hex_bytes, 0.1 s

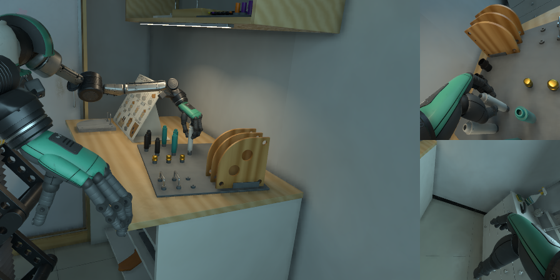R -163 268 445, 0 100 0, 100 0 10, 96, tips 15 -12 123, 21 106 124, 4 106 125, -13 107 122, -28 104 102. L -48 406 1403, 5 100 -1, -88 5 47, 15, tips 15 -32 124, 24 -62 125, 6 -62 126, -10 -40 58, -21 -40 53. Base. Camera 1303, 2 29 96, 100 -8 0

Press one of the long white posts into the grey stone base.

80080080080080080000080080080080080080080080080080080080080080080081D83B7757FE7FB7CAFF3800800800800800800800800800800800800800800800800800800
